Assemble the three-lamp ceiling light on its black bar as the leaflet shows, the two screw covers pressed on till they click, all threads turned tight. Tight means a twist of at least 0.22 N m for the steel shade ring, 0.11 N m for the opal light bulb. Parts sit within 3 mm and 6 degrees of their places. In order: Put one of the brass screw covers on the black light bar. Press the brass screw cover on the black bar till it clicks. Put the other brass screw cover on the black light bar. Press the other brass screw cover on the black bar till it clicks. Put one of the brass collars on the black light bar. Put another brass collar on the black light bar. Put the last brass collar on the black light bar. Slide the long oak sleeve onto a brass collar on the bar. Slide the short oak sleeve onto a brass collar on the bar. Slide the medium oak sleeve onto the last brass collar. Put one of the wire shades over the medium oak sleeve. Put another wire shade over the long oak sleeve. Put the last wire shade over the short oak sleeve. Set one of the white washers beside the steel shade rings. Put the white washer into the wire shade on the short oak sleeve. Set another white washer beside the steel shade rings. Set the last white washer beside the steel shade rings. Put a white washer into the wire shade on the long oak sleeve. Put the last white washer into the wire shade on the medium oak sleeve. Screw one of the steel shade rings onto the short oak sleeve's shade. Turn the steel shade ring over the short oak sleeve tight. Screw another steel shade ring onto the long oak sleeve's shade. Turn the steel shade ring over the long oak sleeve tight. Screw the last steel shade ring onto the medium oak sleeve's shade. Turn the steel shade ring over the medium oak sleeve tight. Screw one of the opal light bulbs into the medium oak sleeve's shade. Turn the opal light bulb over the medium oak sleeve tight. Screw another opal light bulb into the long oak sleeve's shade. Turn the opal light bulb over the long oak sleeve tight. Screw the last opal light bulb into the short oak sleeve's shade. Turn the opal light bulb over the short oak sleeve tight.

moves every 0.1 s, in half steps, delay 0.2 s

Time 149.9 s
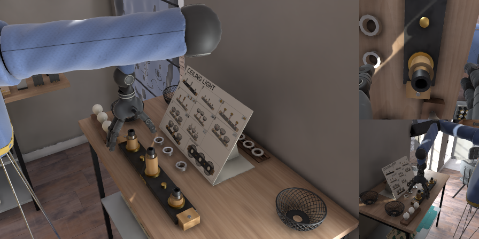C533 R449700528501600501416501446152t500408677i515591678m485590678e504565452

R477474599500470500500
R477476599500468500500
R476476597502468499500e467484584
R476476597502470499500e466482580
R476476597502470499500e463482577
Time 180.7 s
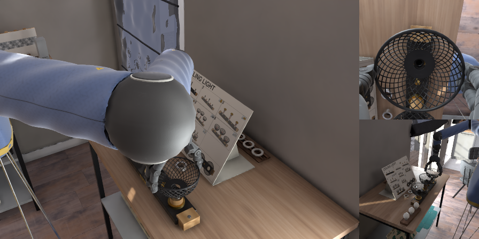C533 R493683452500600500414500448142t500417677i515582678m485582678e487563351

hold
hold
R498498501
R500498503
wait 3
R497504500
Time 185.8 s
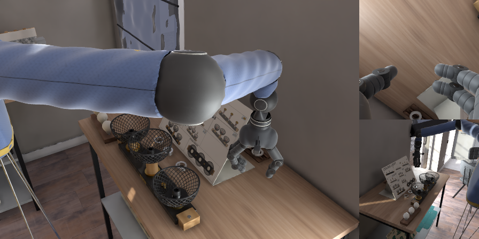C533 R558691465499600501407499537057t500453675i515533661m485532660e500567380

R545528543500538497500t500509493i500498500
R543526547500538497500t500502504i500496500m500497500
R540526550500538497500t500498503i500499500m500499500e517532572
R536524554502536496500t500501496e515526572
R530520559502536496500t500503493m500501500e509528572
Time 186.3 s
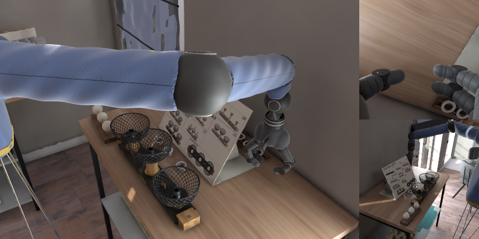C533 R571700477500600501427500568044t500464666i515530660m485531660e505575398

R522516563500536497500t500501497i500499500m500499500
R509516566500532497500t500501498i500501500m500501500
R499508572502526499500
R487502574502514499500t500501499
R477498575
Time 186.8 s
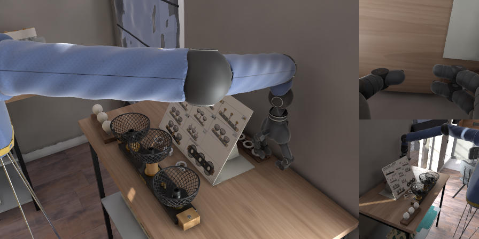C533 R577705495501600501452500587042t500467659i515531660m485531660e507581417

R473496576
R475494572
R481496561
R488500545
R493500522
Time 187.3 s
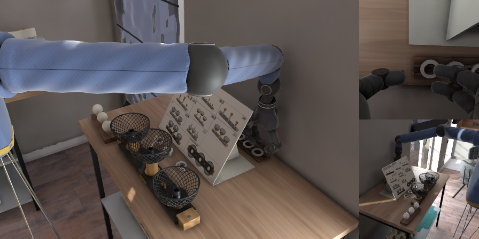C533 R572705514502600501453500588042t500467659i515532660m485532660e507583431

hold
hold
hold
R497496503
hold
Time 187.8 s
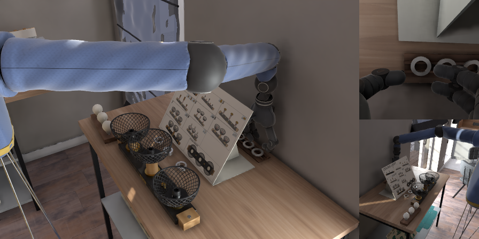C533 R571706517502600501453500588042t500467659i515532660m485532660e507584433

R497506503e499502520
R496520501e499516520
R496532501e497528518
R497540500
R497534500
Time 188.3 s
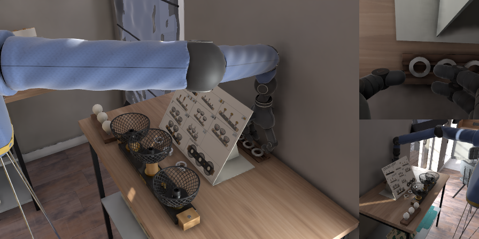C533 R571711517502600501453500588042t500467659i515532660m485532660e507586435

R497524500
R497512500
hold
R496498501
hold
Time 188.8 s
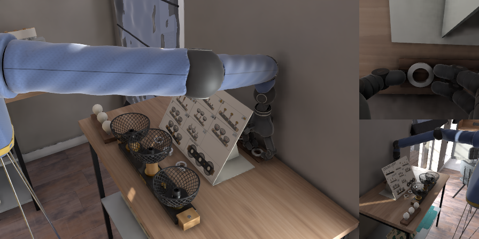C533 R571717517502600501453500588042t500467659i515532660m485532660e506589437

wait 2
R497498500
hold
R497498500
R496500501
hold
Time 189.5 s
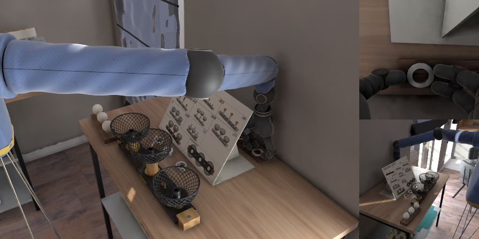C533 R571717517502600502453500588042t500467659i515532660m485532660e506590437

hold
R497498500
Ri500500501
hold
hold
Rt500506500i500495500m500495500
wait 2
Rt500499500i500496500m500499500
Ri500499500
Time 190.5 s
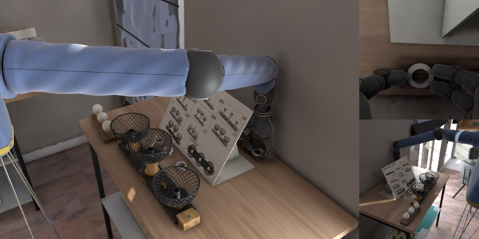C533 R571718517502600502453500588035t500471659i515527660m485528660e506590437

Rt500501499i500498499m500498499
Rt500504498i500498499m500496499
Rt500503499m500497499
Rt500504499i500497499m500496499
Ri500496499
hold
Rt500505498m500495498
hold
R496488498
R496472495
R497462481
R500460457
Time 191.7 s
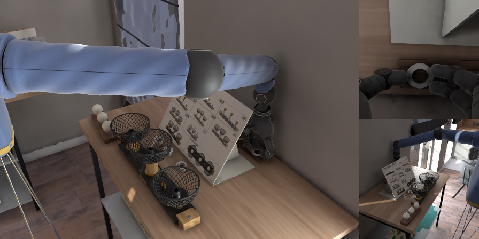C533 R571715517502600501453500588034t500471658i515527660m485528660e506589435

R505464438
R511474427
R513482420
R509482413e500490439
R494476410e497482426
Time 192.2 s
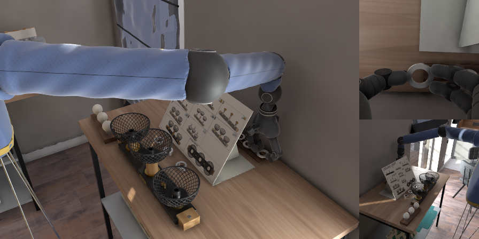C533 R574708500502600502453500588034t500471658i515527660m485528660e507584419

R474470406498498501500
R457468410498484501500
R449468420498464501500
R444468432498454501500
R442470442498452501500
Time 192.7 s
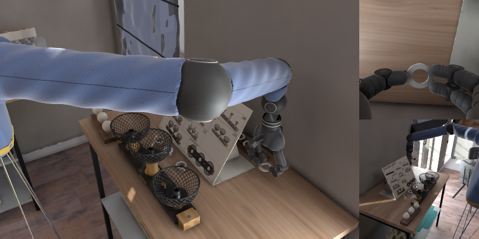C533 R566701475502600501441500581034t500471658i515527660m485528660e504577392

R437472449498452501500e481474435
R427472452498448501500
R414470458498446501500
R404470462498444501500
R399470471497440503500
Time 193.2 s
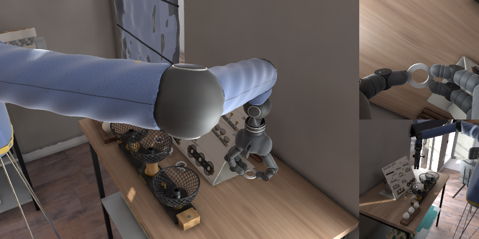C533 R548694461502600502410501544034t500471658i515527660m485528660e497570370

R396472481497440503500e479484457
R392476488497440503500e480484462
R390476489498442501500e480490464
R393482489498442501500
R391492491497440503500
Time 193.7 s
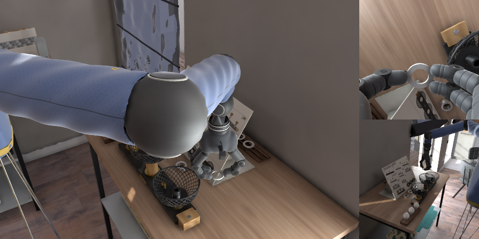C533 R519687455502600501401502490034t500471658i515527660m485528660e490566356

R397512491497448503500
R410532493498460501500
R432544495500474503500e498516494
R462546499
R483532502
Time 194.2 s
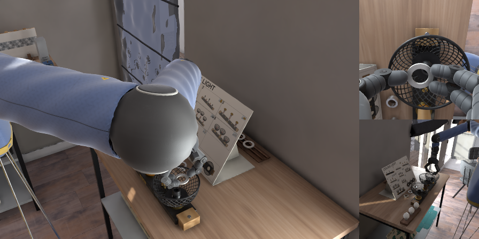C533 R494692452501600500414501449034t500471658i515527660m485528660e488568352

R493514501
hold
hold
hold
hold
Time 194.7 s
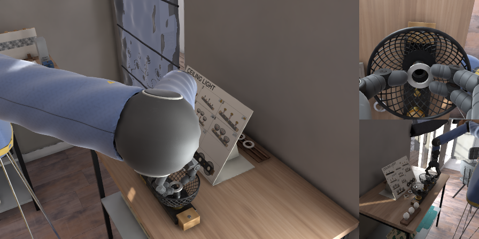C533 R493697452500600500414500449034t500471658i515527660m485528660e488570353

R498500501
R500504500
R500506500
R498506501
R498506501
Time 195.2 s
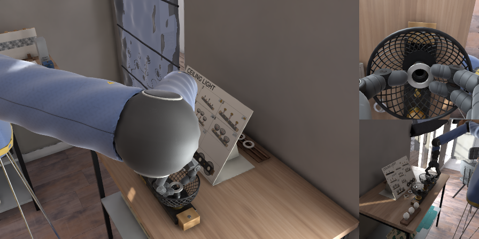C533 R493698452500600500414500449034t500471658i515527660m485528660e488571353

R497496500
R497496500
hold
hold
hold
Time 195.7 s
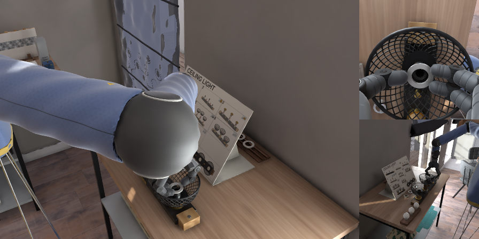C533 R493699452500600500414500449034t500471658i515527660m485528660e488571353

hold
hold
hold
R497500500
hold
R498502501
hold
R498500501
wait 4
R497480500500498500500
R497460503500492500500
R500440516500474500500
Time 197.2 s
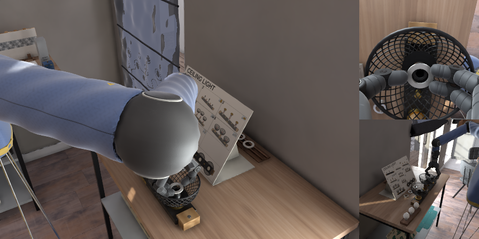C533 R493698452500600501415501448034t500471659i515527660m485528660e488571353

R505430533500452500500
R512440563498438501500e526466549
R520462588498432501500e541468584
R522482602498432501500e544476597
R522492605500432500500e540484598
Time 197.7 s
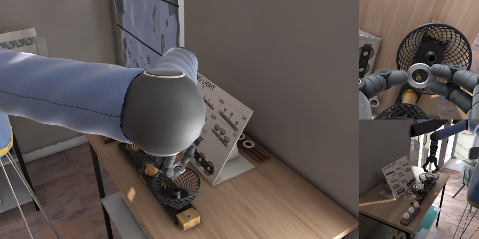C533 R496683465499600501446500416034t500471659i515527660m485528660e493563363

R515500603500432500500e536492603
R507506603500430500500e532496602
R497514603501430502500e528500608
R488520603500436500500e523502607
R478524601502452499500e518508603
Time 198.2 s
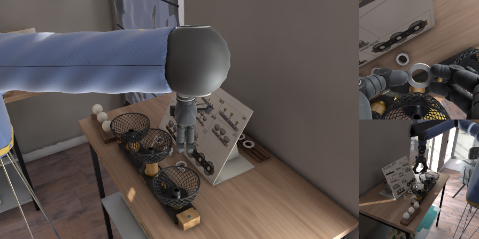C533 R500685493497600499510499401034t500471659i515527660m485528660e503559394

R469530596502470499500
R458534589502484499500
R447538580
R443550560
R447558540
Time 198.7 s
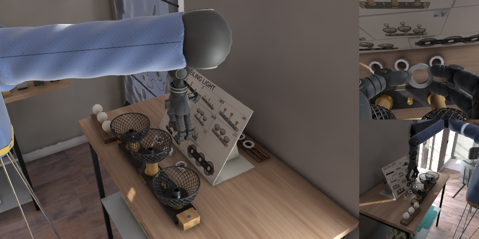C533 R492694519497600498537499407034t500471659i515527660m485528660e507564423

R462554520e501538531
R478542506
R489522499
R493506498
hold
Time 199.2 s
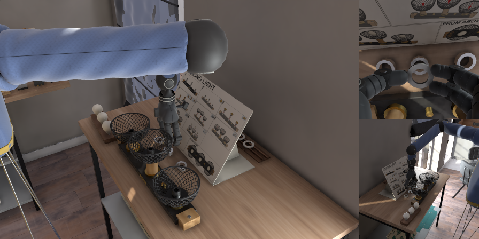C533 R483708524498600499536500407034t500471659i515527660m485528660e507573432

hold
R498512501
R498528501
R498536501
R498534501
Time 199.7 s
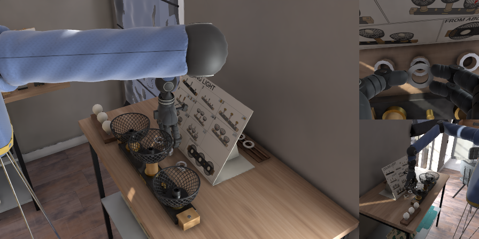C533 R483711524498600499536500407034t500471659i515527660m485528660e507575432

R497528500
R496518501
hold
R497500500
hold
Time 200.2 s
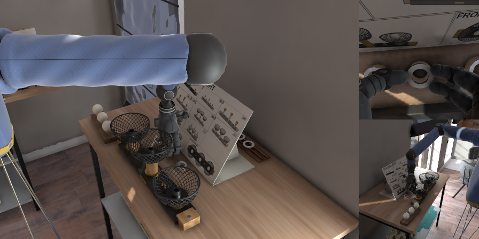C533 R483717525498600499536500407034t500471658i515527660m485528660e507579434

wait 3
Rt500502499i500498499m500497499
Rt500499500i500499500m500499500
Rt500498500i500502500m500502500
Rt500497500i500503500m500503500
hold
Ri500503500
Rm500501500
hold
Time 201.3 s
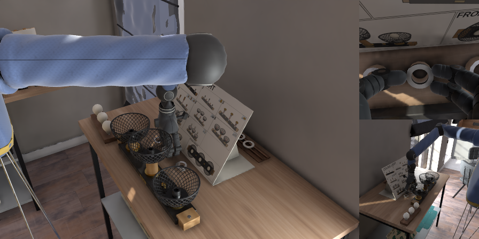C533 R484718524498600499536500407041t500467658i515531660m485531660e507580433

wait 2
R498490501
R498480501
R496468501
R493458501502500499500
R493456501502500496500e501472492
R496462501e500474497
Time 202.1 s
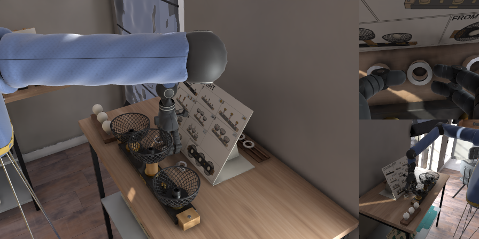C533 R483713524498600499536500407041t500467658i515531660m485531660e507576432

R496476501
R498488501
hold
hold
Rt500498503i500503503m500503503
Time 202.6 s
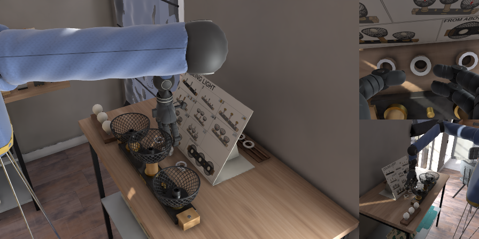C533 R483706525500600500536500407041t500467658i515531660m485531660e507572432

Rt500487512i500515512m500515512
Rt500466520i500537519m500537519
Rt500450516i500545516m500546516
Rt500456507i500539507m500540507
Rt500475500i500522501
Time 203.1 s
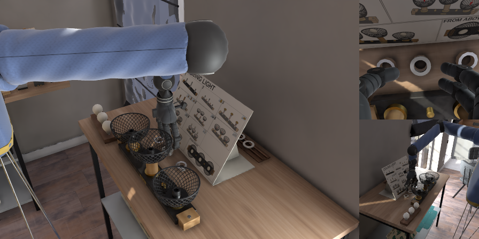C533 R483706525500600500536500407121t500427679i515571680m485571680e507572432

Rt500488497i500514498m500513498
hold
Rt500497499
Rt500508500i500491500m500491500
Rt500513500i500488500m500488500
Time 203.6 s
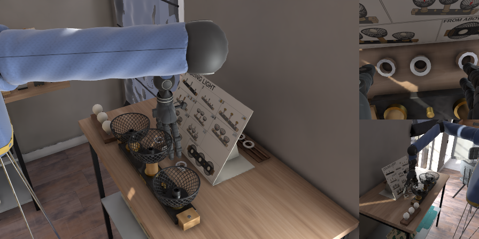C533 R483707525500600500536500407152t500408676i515590678m485590678e507572432

Ri500488500m500489500
Rt500509499i500490499m500490499
Rt500507500i500489500m500489500
Rt500506500i500489500m500489500
Rt500506500i500488500m500488500
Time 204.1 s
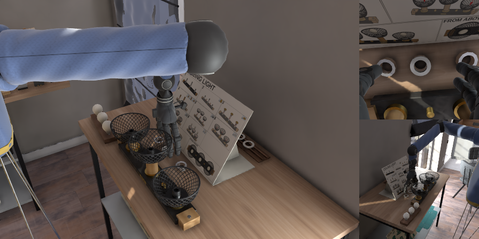C533 R483707525500600500536500407125t500424677i515572678m485572678e507572432

Rt500507500i500488500m500489500
Rt500507500i500488500m500489500
Rt500508500i500488500m500488500
Rt500509500i500488500m500488500
Rt500509500i500488500m500488500
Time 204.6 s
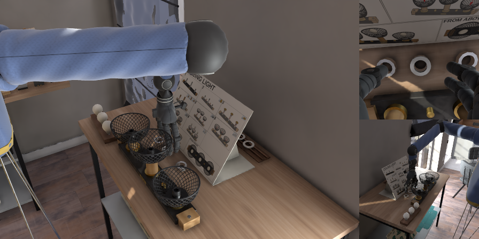C533 R483707525500600500536500407099t500434677i515555678m485556678e507572432

Rt500509500i500488500m500488500
Rt500509500i500488500m500488500
Rt500509500i500490500m500489500
Rt500511500i500495500m500495500
Rt500512500i500496500m500496500
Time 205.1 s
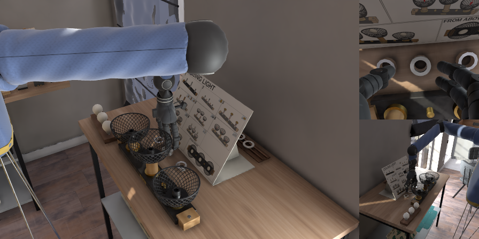C533 R483707525500600500536500407068t500448677i515538678m485538678e507572432

Rt500512500
Rt500501500
Rt500503499i500496499m500495499
Rt500501500i500499500m500499500
Rt500506499i500497499m500497499
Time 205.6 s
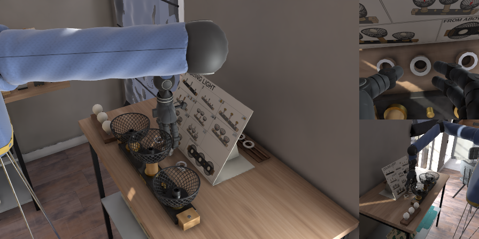C533 R483707525500600500536500407051t500459677i515533678m485533678e507572432

Rt500503500i500501500m500501500
Rt500501500i500500499m500500499
Rt500502500i500502500m500502500
hold
Ri500501501m500501501
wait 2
R495474507
R493446514
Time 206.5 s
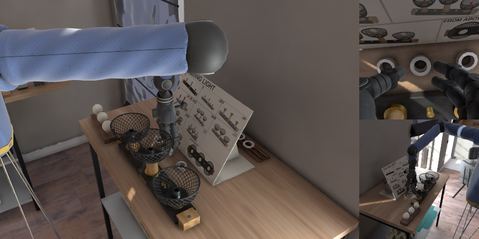C533 R483707525500600500536500407047t500464676i515534678m485534678e507572432

R493424522
R499412527
R520412520e496448495
R539434506e497458484
R538494489500502500500e500494482
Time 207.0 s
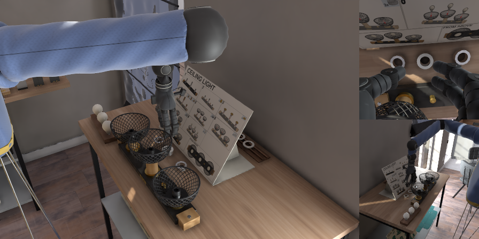C533 R483689529500600500536500407047t500464676i515534678m485534678e506560432

R523552480e504532486
R500582484
R481586493
R476570502
R481550503
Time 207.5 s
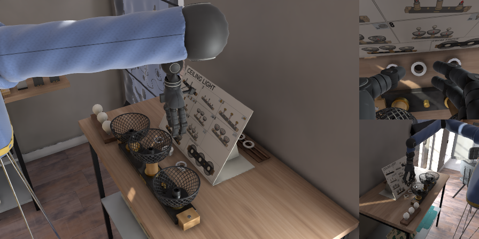C533 R489699526499600500536500407047t500464676i515534678m485534678e507567431

R491524502
hold
hold
hold
hold
